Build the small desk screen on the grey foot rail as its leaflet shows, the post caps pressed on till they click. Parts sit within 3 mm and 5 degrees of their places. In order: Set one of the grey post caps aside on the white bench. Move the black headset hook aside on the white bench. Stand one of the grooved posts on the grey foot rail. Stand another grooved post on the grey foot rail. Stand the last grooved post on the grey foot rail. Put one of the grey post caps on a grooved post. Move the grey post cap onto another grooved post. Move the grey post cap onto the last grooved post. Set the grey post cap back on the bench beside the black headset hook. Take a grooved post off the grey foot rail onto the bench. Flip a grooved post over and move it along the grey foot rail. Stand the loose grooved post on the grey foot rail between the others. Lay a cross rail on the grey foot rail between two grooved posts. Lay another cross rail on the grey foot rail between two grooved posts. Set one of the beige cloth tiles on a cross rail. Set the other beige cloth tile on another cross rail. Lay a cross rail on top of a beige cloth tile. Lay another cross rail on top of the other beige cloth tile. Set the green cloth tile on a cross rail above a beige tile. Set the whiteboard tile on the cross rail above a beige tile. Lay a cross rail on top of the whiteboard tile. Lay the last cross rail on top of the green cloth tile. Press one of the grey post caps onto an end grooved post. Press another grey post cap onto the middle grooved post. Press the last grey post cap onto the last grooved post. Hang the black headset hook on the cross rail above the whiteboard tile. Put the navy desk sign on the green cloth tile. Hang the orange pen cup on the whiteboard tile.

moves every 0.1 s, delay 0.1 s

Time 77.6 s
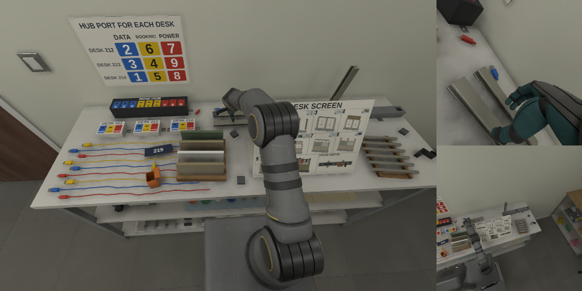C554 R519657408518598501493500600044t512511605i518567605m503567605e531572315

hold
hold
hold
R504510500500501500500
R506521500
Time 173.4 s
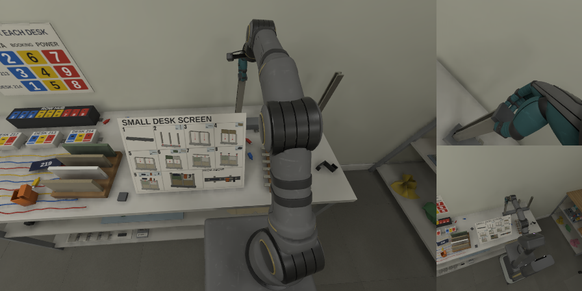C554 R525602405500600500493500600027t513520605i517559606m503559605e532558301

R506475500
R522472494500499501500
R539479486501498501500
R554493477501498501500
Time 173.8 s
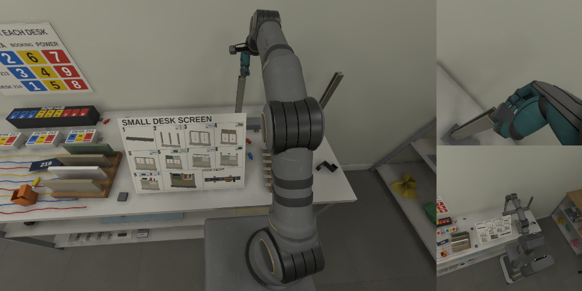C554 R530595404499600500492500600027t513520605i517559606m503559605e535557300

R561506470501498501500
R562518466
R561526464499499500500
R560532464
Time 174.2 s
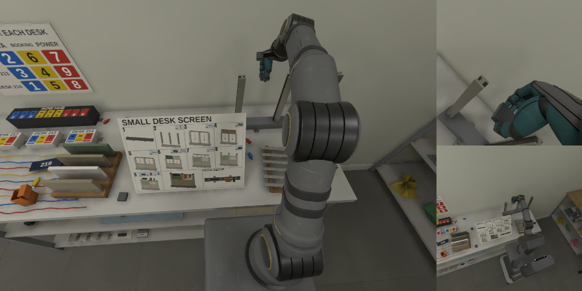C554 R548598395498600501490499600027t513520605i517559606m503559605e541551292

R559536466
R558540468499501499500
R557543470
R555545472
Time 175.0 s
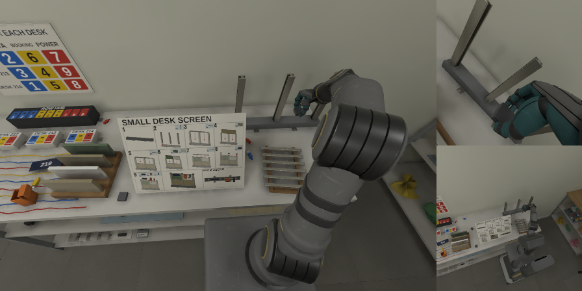C554 R583625377499600500491500600027t513520605i517559606m503559605e551551289

R551555483499501499500
R550557486t499508498i501494498
R550557487
R549558490
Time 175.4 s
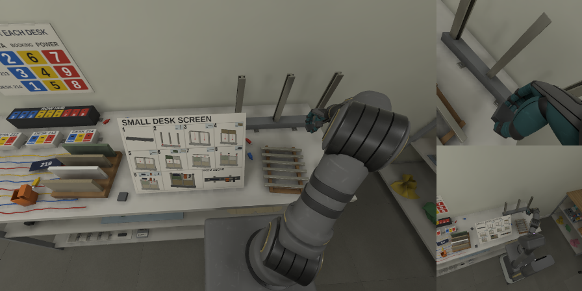C554 R598642373500600499491501600027t512519604i518558605m503559605e560556296

R547558492
R541553495
R534545496t502509498i499495499
R522530498
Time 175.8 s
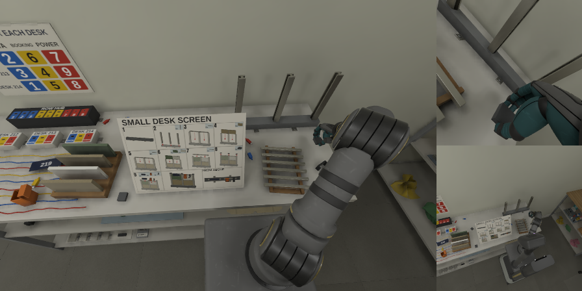C554 R612659371500600499491501600027t512519604i518558605m503559605e571566301

hold
hold
hold
hold
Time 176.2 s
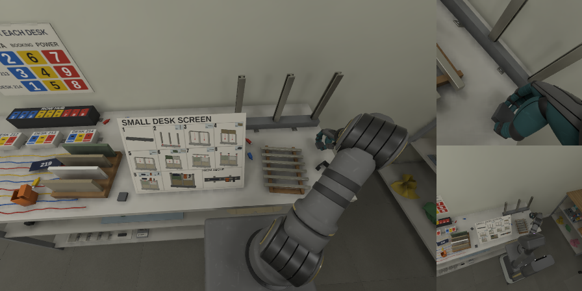C554 R615663370500600499492501600027t513520604i518559605m503559605e574569302

hold
R499508500500501498500e498502504
R499515499500502496500
R499518499
R499516499500502497500
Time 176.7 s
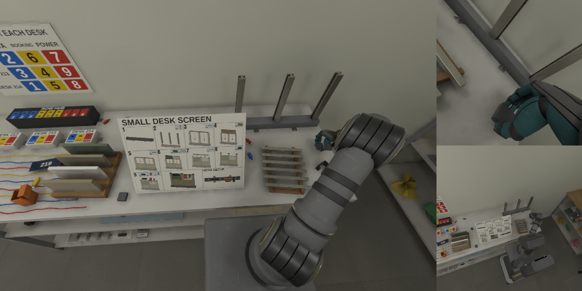C554 R615667370502600499493501600027t513520604i518559605m503559605e574570303

R499513500
R500510501
R500507501
R500504500
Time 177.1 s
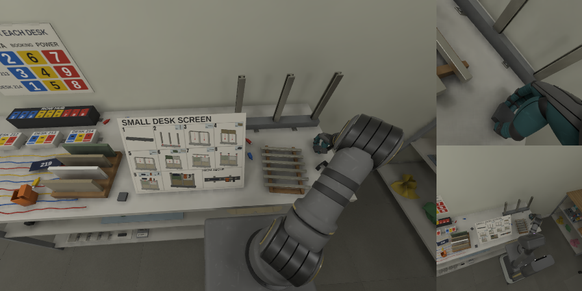C554 R614670370504600499494501600027t513520604i518559605m503559605e574571304

hold
hold
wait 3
Rt501504500i500497500m500499500
Rt500499500i500499500m500499500
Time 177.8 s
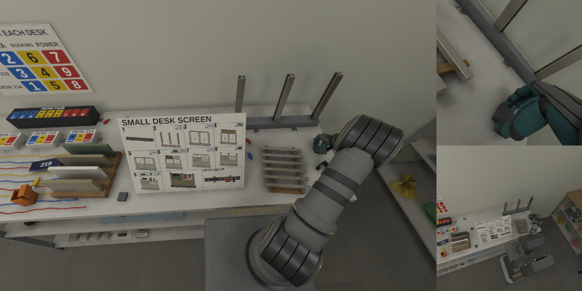C554 R614670370504600499494501600027t513520604i518559605m503559605e575572304

Ri500501500m500501500
Rt500499500i500502500m500502500
Rt500499500i500503500m500503500
Rt500498500i500504500m500504500
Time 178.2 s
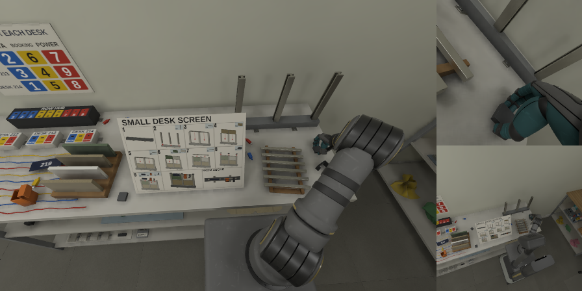C554 R615670370504600499494501600030t513517605i518559605m503560605e575572304

Rt500493500i500509500m500507500
Rt500494500i500510500
Ri500510500
Ri500507500
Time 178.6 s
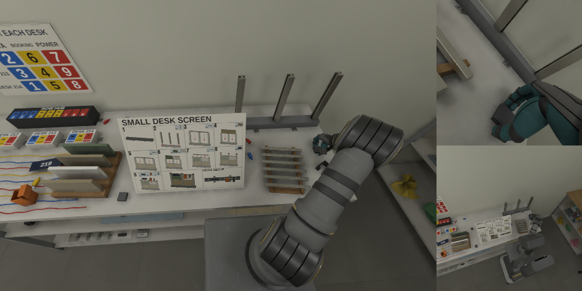C554 R614670370504600499494501600043t513512605i518567605m503567605e575572304

hold
hold
R500494501i500500499
R499482501i500499500
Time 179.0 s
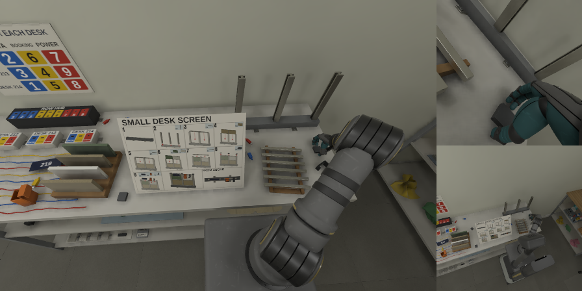C554 R614670370504600499494501600046t513511605i518572605m503568605e575572304

R499470502500500499500t500501500i500495500m500499500
R498462503499499498500t500505500i500497501m500498500
R497463506499498493500t500501500m500499500
R497469511498496487500t500502500i500498500m500499500
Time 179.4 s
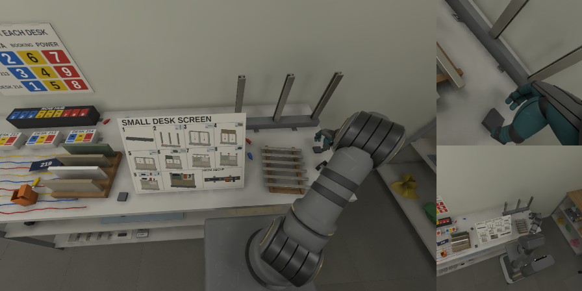C554 R614661371506600499493502600042t513513605i518569605m503566605e570567302

R497476515498495482500t500499500
R499480518497494478500i500498500
R501483518498494476500
R503484517498495474500
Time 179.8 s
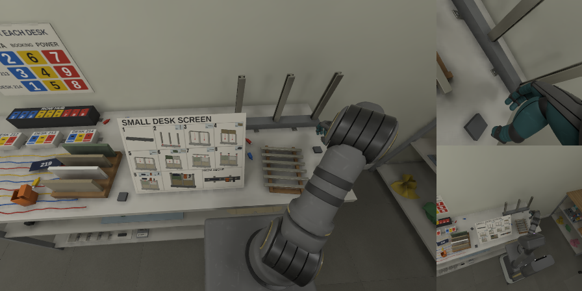C554 R614654375523597498489505599041t513513605i518567605m503566605e565564302

R505485515499495474500
R507486514499496473500
R508487513500495473500
R509489512501495474500
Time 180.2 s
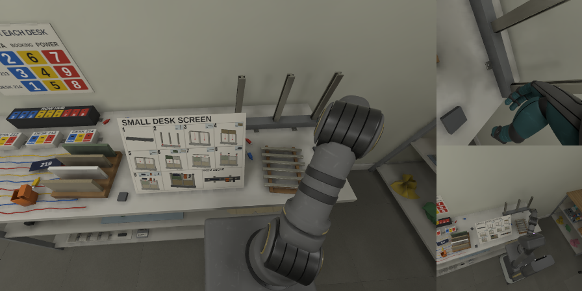C554 R617650379549587498486510599041t513513605i518567605m503566605e560562304

R508490510501495476500
R507492509501496479500
R505493507501497484500
R503496505501498490500
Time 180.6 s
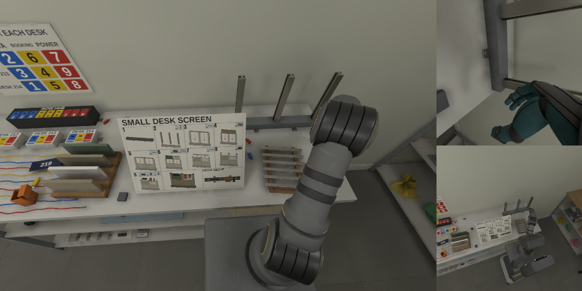C554 R620646383571571503484513598041t513513605i518567605m503566605e557562304

hold
hold
hold
R500500500
hold
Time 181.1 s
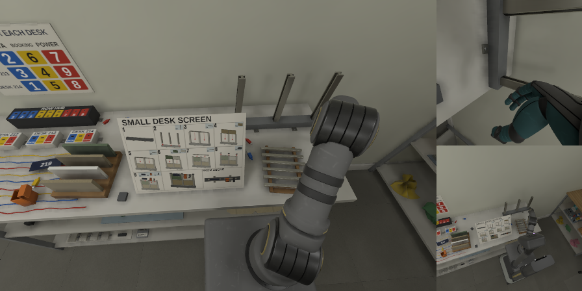C554 R621645384574568504483513598041t513513605i518567605m503566605e558562304

B496501500
B484503500
B469505499
B461506499
B466506499
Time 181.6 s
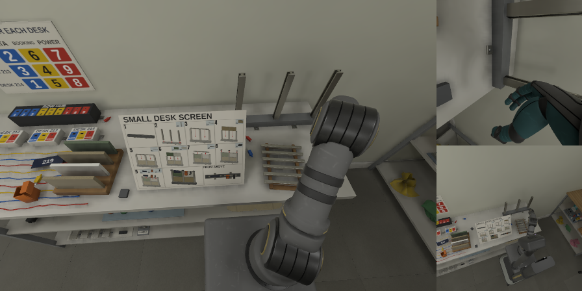C554 R621646383574568504483513598041t513513605i518567605m503566605e558562301

B480503500
hold
hold
hold
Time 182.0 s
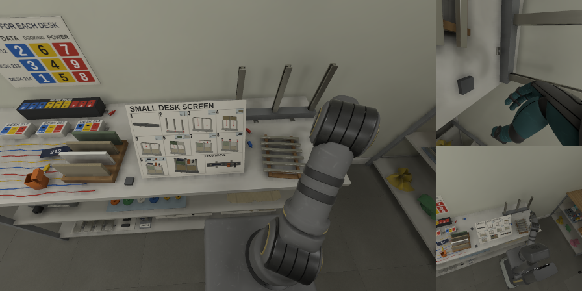C554 R620645384574568504483513598041t513513605i518567605m503566605e558562304

hold
hold
hold
R501499503501498495500
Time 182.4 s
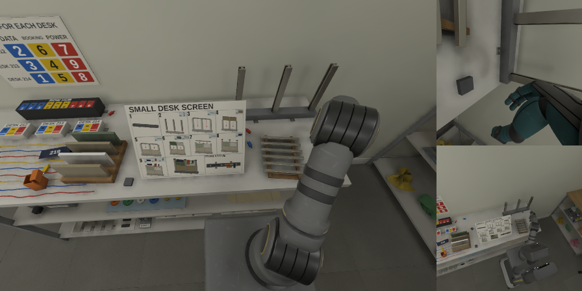C554 R621645384574568504483513598041t513513605i518567605m503566605e558562304

R501498506502496490500
R500497510503493484500
R497496514504490481500
R493495517505488480500
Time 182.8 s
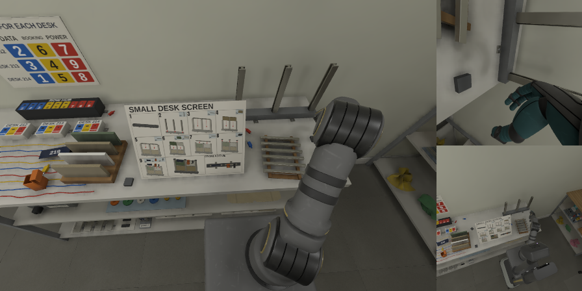C554 R621645386580559508481513597041t513513605i518567605m503566605e560562304

R488495519506486480500
R482496521507484481500
R475498522507482482500
R468500523508480485500
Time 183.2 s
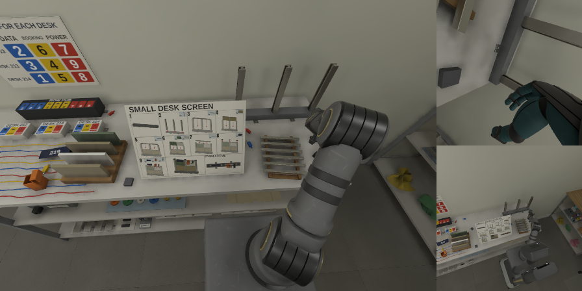C554 R618643392588541524469512594041t513513605i518567605m503566605e563564304

R461500524508478487500
R455501523508477489500
R451501522508476490500e506508505
R446501521507476492500e505507505
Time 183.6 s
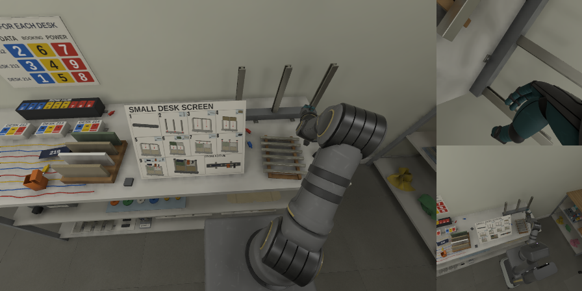C554 R606642400585525546450510586041t513513605i518567605m503566605e564567306

R442501519507475494500
R438499518507475495500
R434499516507475496500
R432499513507475497500
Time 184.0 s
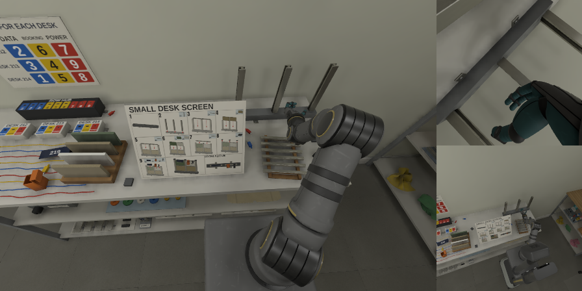C554 R587642406572515568430509571041t513513605i518567605m503566605e564569308

R430498511507474499500
R429498507506474499500
R428497505506474500500e497505506
R427495501506475501500e496505505
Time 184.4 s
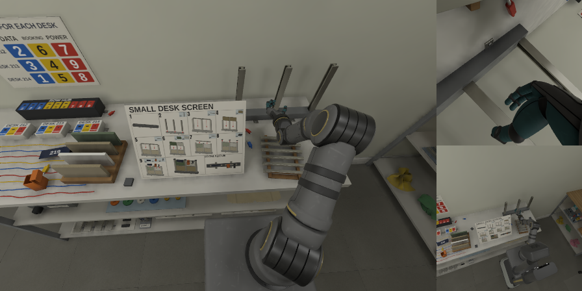C554 R565642410551509586414506551041t513513605i518567605m503566605e563570310

R428494499506476501500e495504505
R428493496505476502500
R430493494505477502500
R438494493504479502500
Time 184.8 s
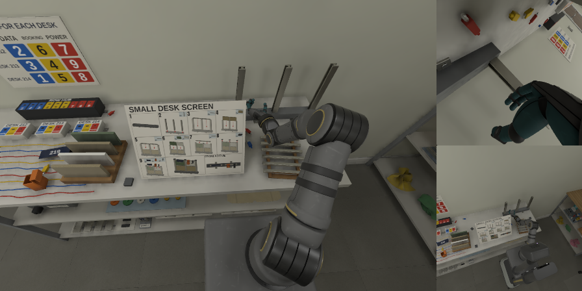C554 R542639410527504596404502527041t513513605i518567605m503566605e561571312

R449494493504483501500
R466496495503488501500
R482497497
hold
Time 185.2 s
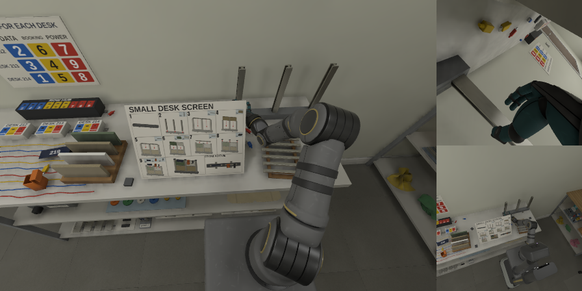C554 R526638408510500599401500510041t513513605i518567605m503566605e559572313

hold
hold
hold
R502500511
R503500521
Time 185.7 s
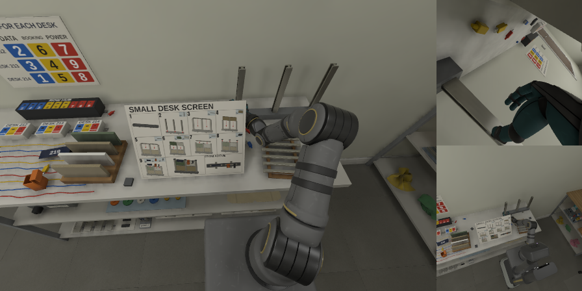C554 R525638408509500600400500509041t513513605i518567605m503566605e559572313

R504500529499500500500
R504500530
R503500526
R502499520
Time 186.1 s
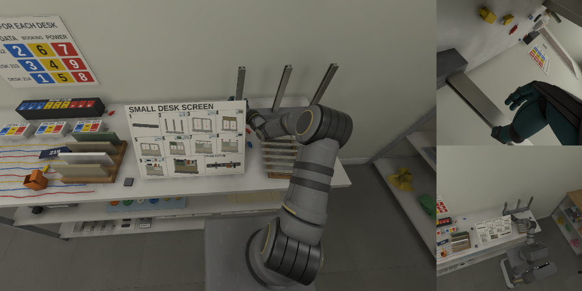C554 R526638416508500600400500508041t513513605i518567605m503566605e558576316

R502499513
R501499507
hold
Rt500503500i500497500m500497500
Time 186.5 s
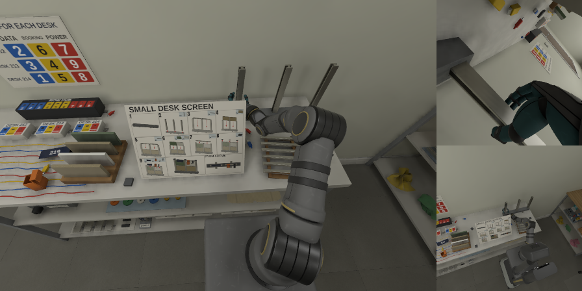C554 R526638420508501600400500508041t513513605i518567605m503566605e558578318

Rt500505500i500495500m500495500
Ri500495500m500495500
Rt500504500i500494500m500495500
Rt500504500i500494500m500495500
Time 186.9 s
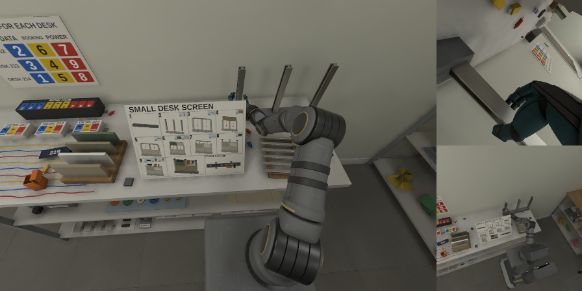C554 R526638420509501600400500509033t513517605i518562606m503561605e558578318

Rt500504500i500494500m500495500
Rt500504500i500494500m500495500
Rt500505500i500494500m500494500
Rt500502500i500494500m500494500
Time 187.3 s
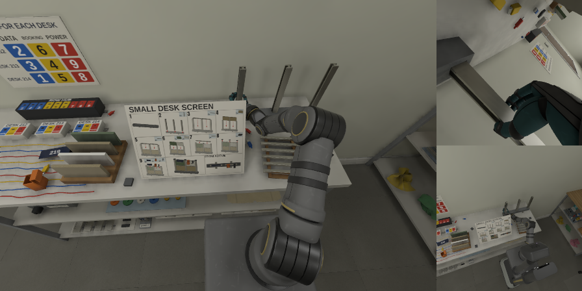C554 R526638420509501600400500509023t513520605i518556606m503556606e558578318

Ri500498499m500499499
Rt500506499i500497499m500499499
Rt501512497i500496498m500498498
Rt501512497
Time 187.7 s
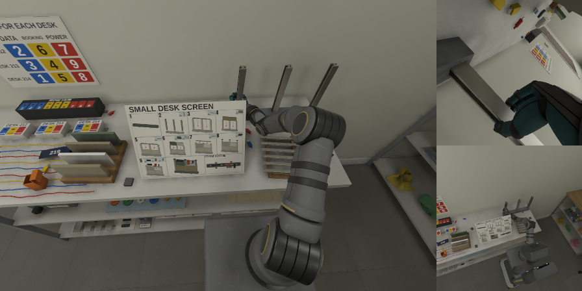C554 R526638420508501600400500508020t513521605i518552605m503554605e558578318

Rt501512497i500493498m500495498
hold
hold
R501487500
R501474500
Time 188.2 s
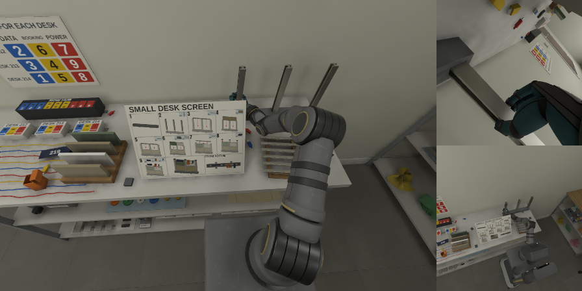C554 R526638420508501600400500508018t513522605i518552605m503554605e558578318

R504462497500502501500
R508459491498504503500
R518466482495509506500
R525477473491512510500t499510497i499493498
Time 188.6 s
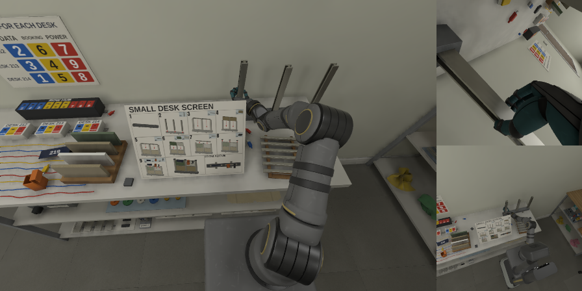C554 R528628419510502599401499510015t514524604i518551605m503553605e557569311

R530487470489515512500e503470469
R531494470487516514500
R529498472486517514500t499509498m501496499
R527500475485516515500
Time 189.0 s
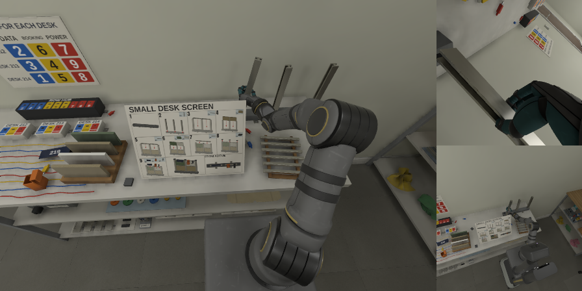C554 R537624410524516596404489526015t514525604i518551605m503553605e558560302

R524502478485516515500
R523504481485516515500
R521506484485516515500
R520507487485515514500
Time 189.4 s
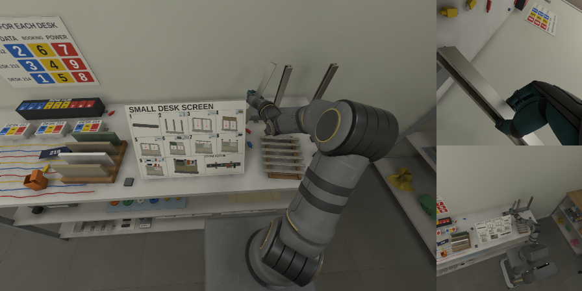C554 R545625403536535587413480544015t513524604i518551605m504553605e556555296

R519508490484515514500
R519510491484515514500
R519511493484515515500
R519512495484515515500
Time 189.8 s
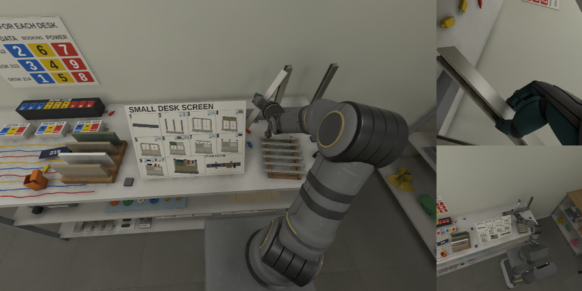C554 R551629399542554573425476561015t513524604i518551605m504553605e555553293

R519514497484515515500
R519515498484515515500
R520517500484515515500
R521517501484515515500
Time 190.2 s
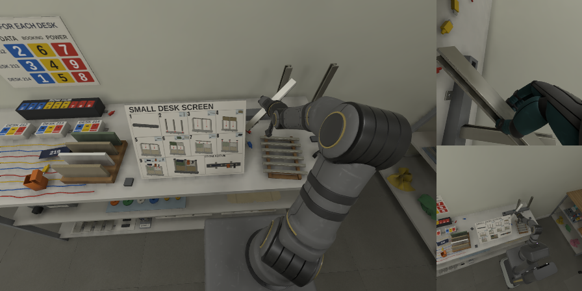C554 R557634397542572555439477576015t513524604i518551605m504553605e556554293

R522518502484514515500
R523520503484514515500
R525521505484514515500
R527522506484514515500
